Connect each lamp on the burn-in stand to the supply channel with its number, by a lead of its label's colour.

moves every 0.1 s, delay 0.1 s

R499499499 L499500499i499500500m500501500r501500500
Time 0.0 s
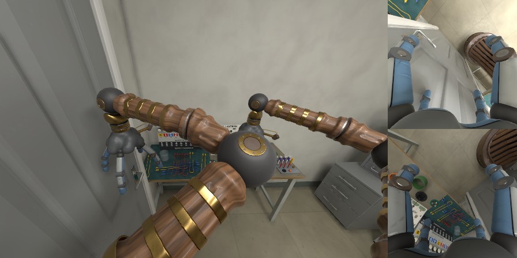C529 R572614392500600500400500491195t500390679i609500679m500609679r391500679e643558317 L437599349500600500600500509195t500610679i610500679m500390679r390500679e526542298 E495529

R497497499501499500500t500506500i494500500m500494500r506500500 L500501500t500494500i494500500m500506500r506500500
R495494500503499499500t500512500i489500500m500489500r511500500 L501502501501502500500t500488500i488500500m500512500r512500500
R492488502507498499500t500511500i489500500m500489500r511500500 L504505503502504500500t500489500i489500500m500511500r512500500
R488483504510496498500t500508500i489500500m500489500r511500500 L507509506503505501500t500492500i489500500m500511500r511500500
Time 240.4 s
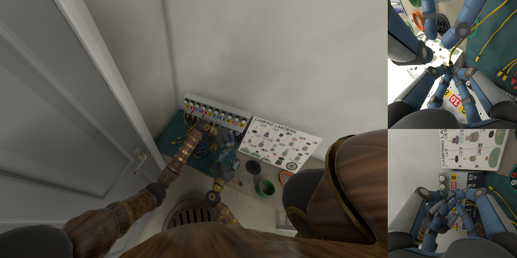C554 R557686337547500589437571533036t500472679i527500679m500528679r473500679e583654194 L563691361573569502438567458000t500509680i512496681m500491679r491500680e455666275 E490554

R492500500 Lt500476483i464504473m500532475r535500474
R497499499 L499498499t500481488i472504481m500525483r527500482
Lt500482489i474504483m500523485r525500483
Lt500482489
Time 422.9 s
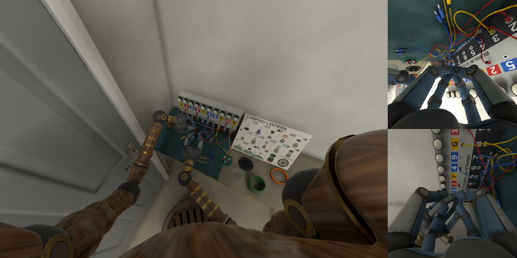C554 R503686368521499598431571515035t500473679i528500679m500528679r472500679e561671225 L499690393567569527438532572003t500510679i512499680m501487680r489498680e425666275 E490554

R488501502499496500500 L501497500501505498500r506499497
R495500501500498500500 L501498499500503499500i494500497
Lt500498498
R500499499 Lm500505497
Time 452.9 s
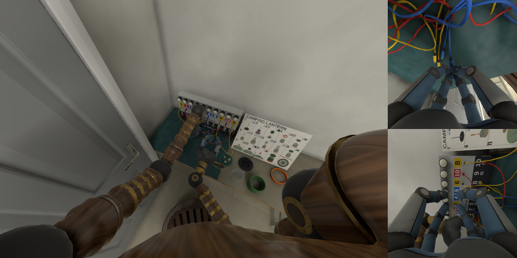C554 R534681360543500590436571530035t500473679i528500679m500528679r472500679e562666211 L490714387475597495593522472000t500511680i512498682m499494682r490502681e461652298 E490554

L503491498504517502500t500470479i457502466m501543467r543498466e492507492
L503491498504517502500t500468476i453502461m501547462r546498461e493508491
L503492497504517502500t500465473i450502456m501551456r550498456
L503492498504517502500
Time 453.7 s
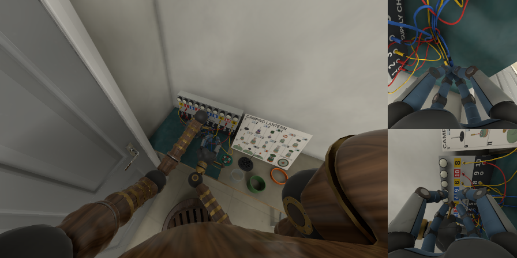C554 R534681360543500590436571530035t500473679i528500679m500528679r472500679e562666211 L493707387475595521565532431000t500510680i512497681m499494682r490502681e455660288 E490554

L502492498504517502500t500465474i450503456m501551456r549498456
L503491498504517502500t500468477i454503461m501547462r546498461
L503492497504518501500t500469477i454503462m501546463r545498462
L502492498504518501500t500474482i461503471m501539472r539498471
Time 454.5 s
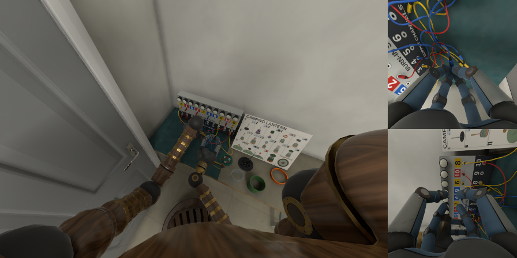C554 R534681360543500590436570530035t500473679i528500679m500528679r472496679e562666211 L496701388489591541522542412000t500511680i512498681m499494682r490502681e449666277 E490554

Rr501506500 L500493501502517493500t500465474i450503456m501551456r550498456
L499493502502517493500
L499494502501517493500
Rr502503499 L499494502501517492500
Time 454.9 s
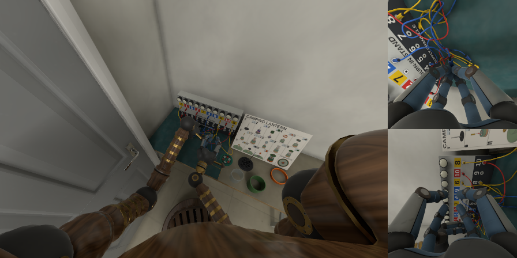C554 R534681360543500590436570530036t500472679i528500679m500528679r471502679e562666211 L497699389508589545502545411000t500510680i512497681m499494682r490503681e445669271 E490554

Rr501499500 L500494502501517492500
Rr501498500 L500495501502517493500t500470478i456503464m501544465r544497464
Rr500497500 L499495502502517494500t500471480i457503466m501543467r543497466
L499495502502517494500t500468477i454503461m501547462r546498461
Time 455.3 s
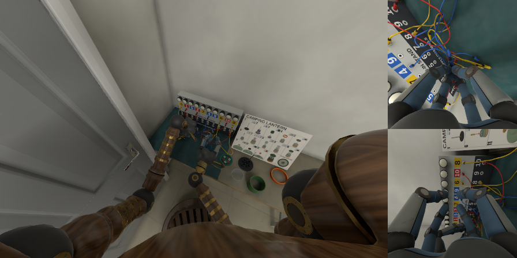C554 R534681360543500590436571530036t500472679i528500679m500528679r472501679e562666211 L498696390529586542483548414000t500510680i512497681m499494682r490502681e442669269 E490554

R499500499 L500495503502517493500t500465474i450503456m501551456r550498456
R494500500 L500495503502517493500
R488501502 L500495503502517493500
R479502505 L499495503501516493500t500466474
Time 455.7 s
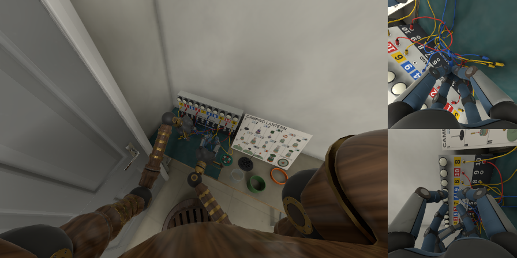C554 R532682360543500590436571530036t500472679i528500679m500528679r472500679e562667212 L498694392547581535466553422000t500510680i512497681m499494682r490502681e439669271 E490554

R471503508 L500494503502517494500
R462504511500499500500 L500495503502517494500
R456505512 L500495503502517493500
R453505513500499500500 L500495502502517493500
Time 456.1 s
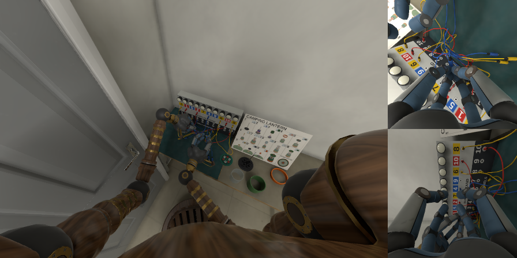C554 R518684364543500590436571530036t500472679i528500679m500528679r472500679e559671222 L499692393562575523453559434000t500510680i512497681m499494682r490503681e435666277 E490554

R454505513 L500494503502516494500
R460504511500499500500 L500495503501514495500
R467503508 L501495502501512495500
R477502505 L501496500501509496500
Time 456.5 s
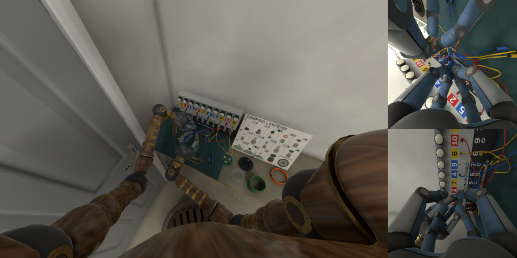C554 R499686369542499591436571530036t500472679i528500679m500528679r472500679e554675242 L500690394572568510445565448000t500510680i512497681m499494682r490503681e433662285 E490554

R486501503 L501497499500506498500
R493500501
R498499500500499500500 L501499499500501500500
hold
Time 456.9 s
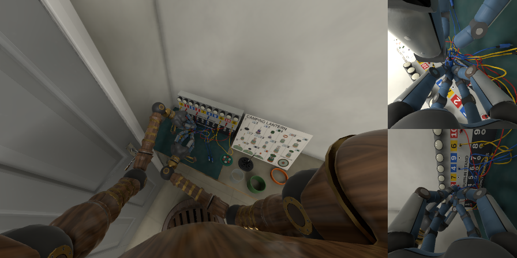C554 R493686371542499591436571530036t500472679i528500679m500528679r472500679e552675252 L500689394575566504443567453000t500510680i512497681m499494682r490503681e432659289 E490554

hold
hold
hold
hold
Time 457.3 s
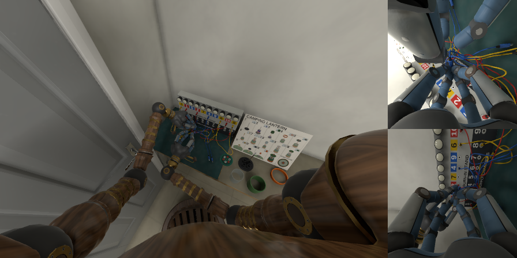C554 R493686371541499591436571530036t500472679i528500679m500528679r472500679e552675252 L500689394575566504443567453000t500510680i512497681m499494682r490503681e432659289 E490554

L501500499
hold
hold
hold
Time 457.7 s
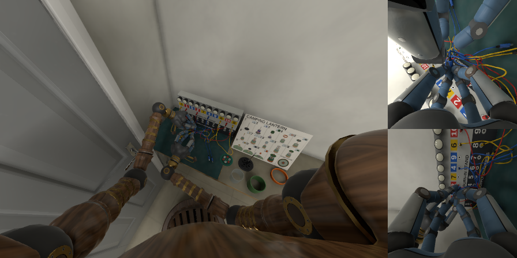C554 R493686371541499591436571530036t500472679i528500679m500528679r472500679e552675252 L500690394575566504443567453000t500510680i512497681m499494682r490503681e432659289 E490554

R503500501500497500500
R507501503501493500500
R512502505502489500500
R515503507502486500500
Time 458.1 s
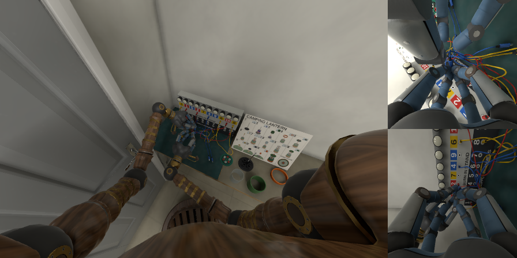C554 R495687373535499594434571525036t500473679i528500679m500528679r472500679e553675247 L500690394575566504443567453000t500510680i512497681m499494682r490503681e432659289 E490554

R516505508502485499500
R515507509502487499500t500501499i499500499m500499499r501500499
R511509512501491499500t500501500i499500500m500499500r502500500
R506510514501495499500t500503500i497500500m500497500r503500500
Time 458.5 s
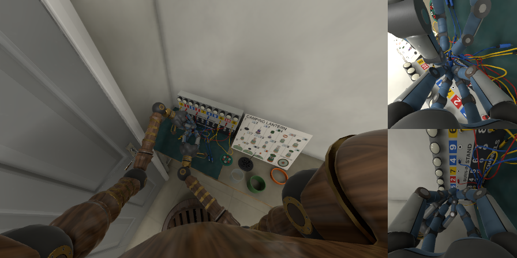C554 R500689378516496599431571514034t500473679i527500679m500527678r473500679e557673232 L500690394575566504443567453000t500510680i512497681m499494682r490503681e432659290 E490554

R503508514t500502499i497500499m500497499r503500499 L500499499
R503505513t500509496i486500494m500486494r513500494
R502502510t500501499i498500499m500498499r502500499
R501501506t500507497i490500495m500490495r510500495
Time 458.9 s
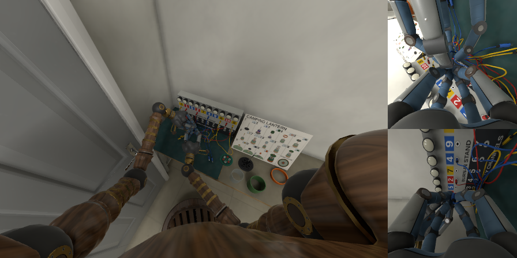C554 R502693384513495599431571513020t500479676i519500676m500519676r480500676e558674235 L500690394575566504443567453000t500510680i512497681m499494682r490503681e432659289 E490554

R501500502t500513493i483500490m500483490r518500490
Rt500517490i476500485m500476485r524500485
Rt500491505i512500506m500508507r488500507
Rt500494504i506500504m500508505r494500504
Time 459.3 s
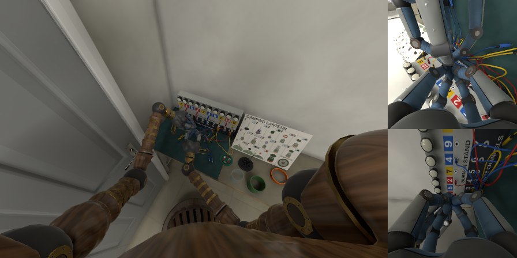C554 R502693385513496599431571513002t500487673i510500671m500509670r490500671e557674236 L500689394575566504443567453000t500510680i512497681m499494682r490503681e432659289 E490554

Rm500507504
Rt500502500i498500500m500501500r502500500
Rt500503499i497500499m500498499r503500499
Rt500501502i503500503m500502503r498500503
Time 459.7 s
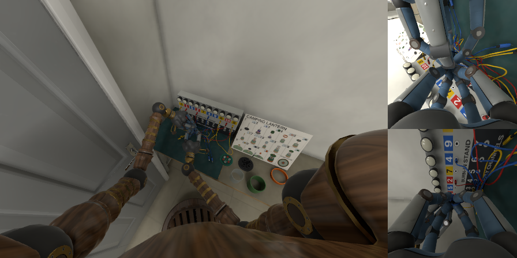C554 R502693385513496599431571512014t500482677i516500675m500516675r484500676e557674236 L500690394575566504443567453000t500510680i512497681m499494682r490503681e432659289 E490554

Ri502500504r498500504
Rt500501502m500501503r499500503
Rt500504501i497500501m500497501r504500501
Rt500505500i495500500m500496500r506500500
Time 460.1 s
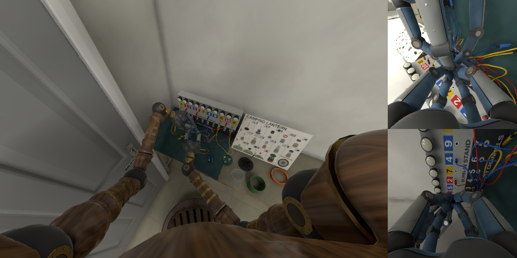C554 R502693385513496599431571512015t500483679i518500679m500518679r483500679e557674236 L500689394575566504443567453000t500510680i512497681m499494682r490503681e432659289 E490554

Rt500500499i494500500m500495500r506500500
Rt500499499i494500500m500495500r507500499
Ri500500499m500495500r502500499
Rm500494500
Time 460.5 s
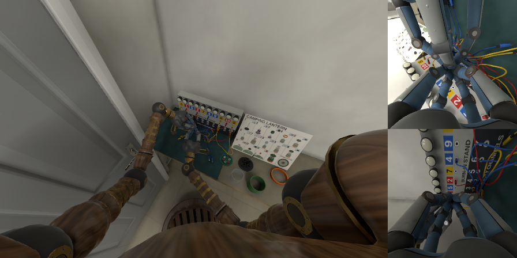C554 R502693385513496599431571512010t500483679i515500681m500513680r487500681e557674236 L500689394575566504443567453000t500510680i512497681m499494682r490503681e432659289 E490554

Rt500506497i487500494m500490495r512500494
Rt500514492i475500486m500479486r524500486
Rt500516491i473500484m500477483r526500484
hold
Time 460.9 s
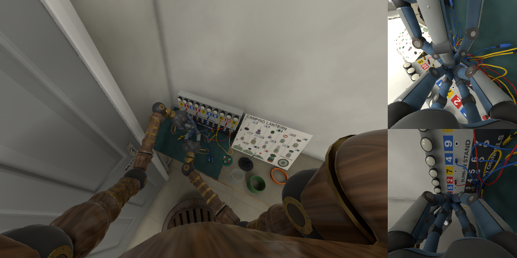C554 R502693385513496599431571512006t500484678i513500680m500510679r489500680e557674236 L500689394575566504443567453000t500510680i512497681m499494682r490503681e432659289 E490554

Rr525500484
Ri474500484
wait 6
Lt500467475i452503458m501549459r548497458
Lt500479485i467503474m501532475r533497474
Lt500499495i492503491m501503492r507498491
Lt500510499i508503497m501486497r491498497
Lt500510500i508503499m501486498r491498499
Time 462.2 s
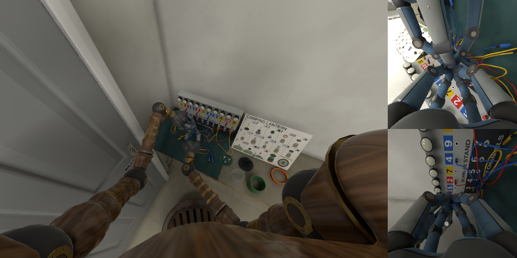C554 R502693385513496599431571512005t500485678i513500680m500510679r489500679e557674236 L500689394575566504443567453000t500512678i513497679m499492679r488502679e432659289 E490554

hold
Li506502502
Li506502502
Li507502502
Rt500516490i472500482m500476483r527500482
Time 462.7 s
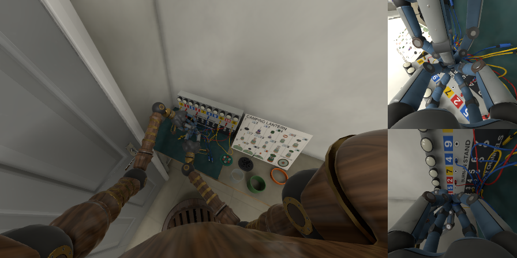C554 R502693385513496599431571513005t500485678i513500680m500510679r489500679e557674236 L500689394575566504443567453022t500521679i518499677m500480679r480500679e432659289 E490554

Rt500518489i469500479m500473480r530500479 L500499498i508503503
Rt500520487i466500476m500470477r533500476 L497497498
L494493498i508503503
Rm500471478r532500477 L489489498501500501500i507502503
Rt500514492i475499484m500478485r525500484 L486485500502500503500i500500501
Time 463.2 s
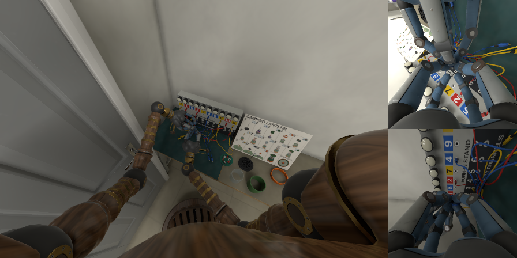C554 R502693385513495599431571513005t500486678i513501679m500510679r489500679e557674236 L498687394575566504443567453022t500521679i524501680m500479679r480500679e431659289 E490554

L485483502504500506500t500499500i496499499
R501500499 L486483504507500509500i495498498
R501503500499502500500 L488484506509499512500
R501507502498504501500 L489484507509499514500i497499499m500501500r502500499
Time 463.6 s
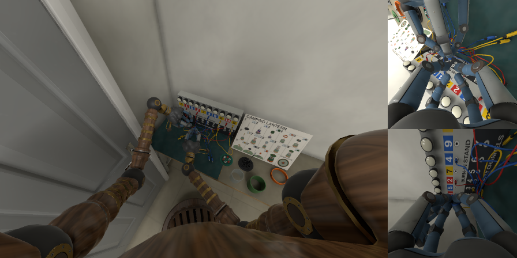C554 R502693385514496599431571513005t500485678i513500680m500510679r489500679e557674236 L491681396567573510436564458021t500520679i522500679m500479679r480500679e429659289 E490554

R502512505497507501500 L489484507509499514500t500496498i493500497m500506497r507500497
R503517507495509502500 L489485507510499514500t500499500i499500500m500501500r502500500
R504521512494511502500t500515491i474500483r526500483 L490486506509499513500r499500501
R505524516494512502500t500517490i471500481m500474482r529500481 L492487505508499512500
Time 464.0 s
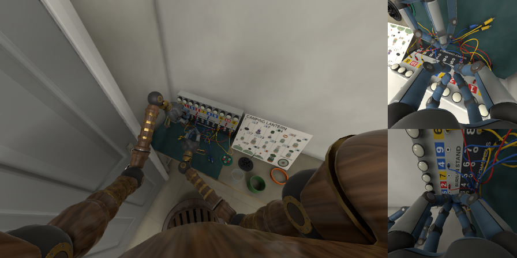C554 R503700388525502597431570517005t500485678i513500680m500510679r489500679e555675244 L485675400550584523424555465016t500518678i518500678m500482678r483500678e428658291 E490554

R506524520494511502500t500519488i468500478m500472479r532500478 L495491504506500509500
R507523523495509502500t500520487i466500476m500470477r533500476 L497494502504500505500
R508521526496507502500
R510518528496505501500 L500499499
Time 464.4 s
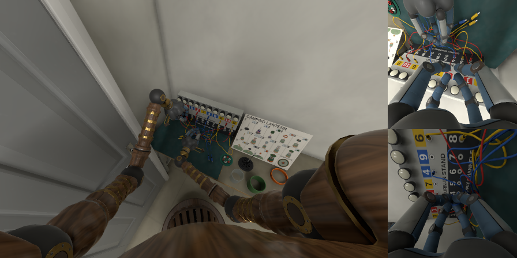C554 R506711397539509592432570523005t500486678i513501679m500510679r489500679e551675262 L483672401540587530418549469018t500519679i519500679m500481679r481500679e428658291 E490554

R511513527497503501500
R511510524t500517490i470499481m500474482r529500481
R510507520t500514492i474499484m500478485r525500484
R508504515499500500500
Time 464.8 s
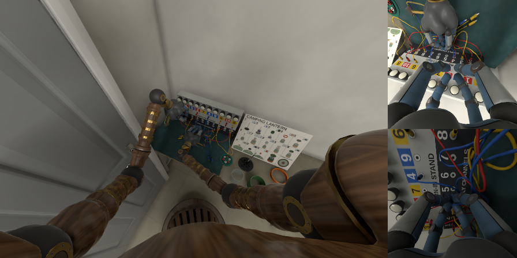C554 R511717409543511590433570523005t500485678i513501680m500510679r489500680e549673275 L483672401540587530418549469018t500519679i519500679m500481679r481500679e428658291 E490554

R506502510
R504500506
R502500502
hold
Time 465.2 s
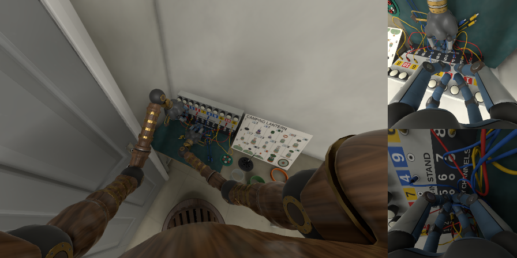C554 R513719414543512589433570523005t500485678i513500680m500510679r489500680e549672279 L483672401540587530418549469018t500519679i519500679m500481679r481500679e428658291 E490554

hold
hold
R502499503
R503500507
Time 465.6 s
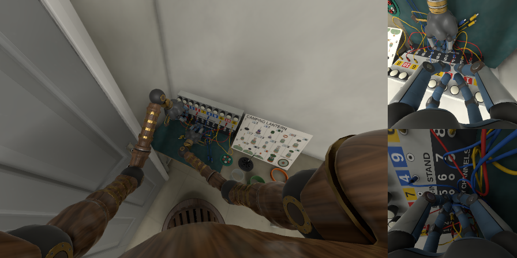C554 R513719414543512589433570523005t500485678i513500680m500510679r489500680e549672279 L483672401540587530418549469018t500519679i519500679m500481679r481500679e428658291 E490554

R504500509
R504499510
R505499509
R505500507
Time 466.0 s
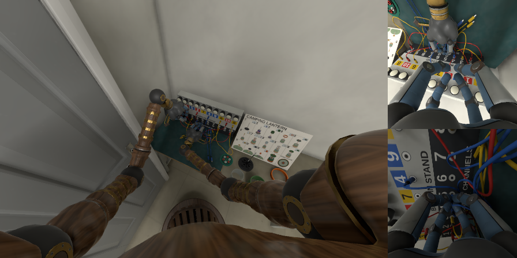C554 R515719418543512589433570523005t500485678i513500680m500510679r489500680e549671282 L483672401540587530418549469018t500519679i519500679m500481679r481500679e428658291 E490554

R506500506t500516490i473500482m500477484r527500482
R507500508t500518489i470500480m500474481r529500480
R508499510t500520488i467499477m500471479r532500477
R510498512t500520487i466499476m500470477r533500476
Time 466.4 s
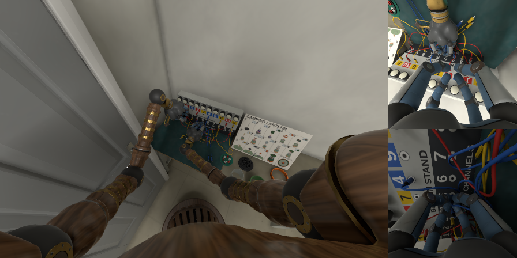C554 R516719420543512590433570523005t500486678i513501680m500510678r489500679e549671284 L483671402540587530418549469018t500519679i519500679m500481679r481500679e429658292 E490554

hold
hold
R510500512t500523484i461499470m501465472r538499470
R512500513t500530478i453499459m501456461r546499459
